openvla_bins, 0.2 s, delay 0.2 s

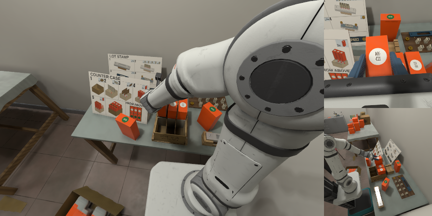R -3 -81 659, 14 -26 96, 99 7 -13, 50. Base. Camera 750, 0 -62 -78

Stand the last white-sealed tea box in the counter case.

127 131 126 128 128 128 95 128 128 128
